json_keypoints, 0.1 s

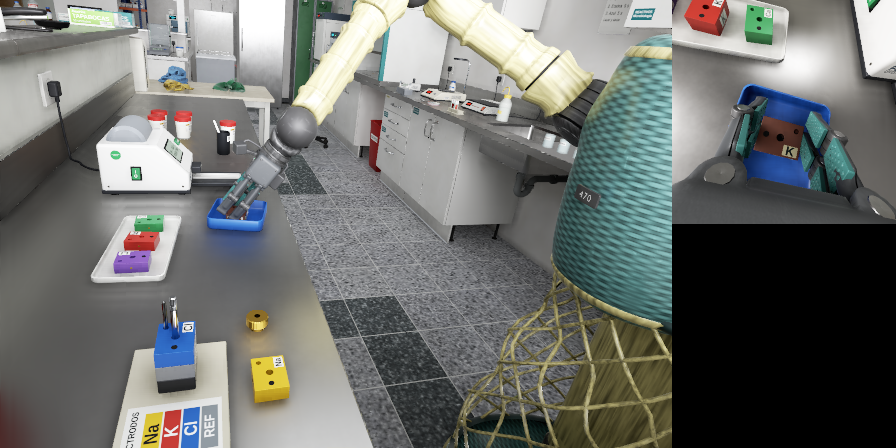R 869 -230 36, 58 -4 -81, -7 -100 0, 53. Camera 775 656 413, -15 -90 -42, -99 12 10
{"arm": {"points": [798.9, -225.7, 133.4, 871.3, -193.7, 36.1, 866.4, -266.4, 35.8]}}

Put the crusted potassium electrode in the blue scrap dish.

{"arm": {"points": [798.8, -225.3, 133.0, 871.6, -187.6, 35.8, 865.8, -271.4, 35.3]}}
